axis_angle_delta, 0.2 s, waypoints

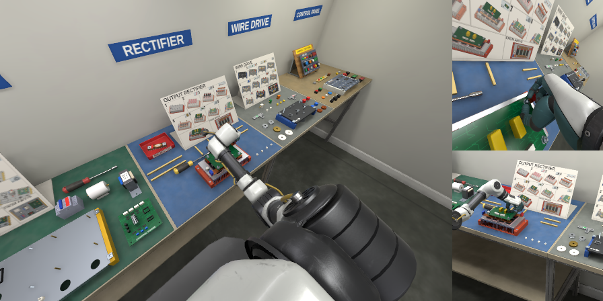R 501 -450 80, 5 -7 -100, 63 -78 9, 8, tips 19 30 106, 18 61 108, 6 45 62, -10 43 56, -22 41 51. Base. Head -40 48. Camera 52 -55 699, 51 -43 -74, -64 -77 0

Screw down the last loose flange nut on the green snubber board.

position: 0.1 0.0 0.1; rotation: 0.00 0.00 1.00 19.5; gripper: 1.0; thumb: 0.0 -0.1 0.1; index: 0.0 0.0 0.0; middle: 0.0 0.0 0.0; ring: 0.0 0.0 0.0; little: 0.0 0.0 0.0
base: 0.0 0.0 0.0
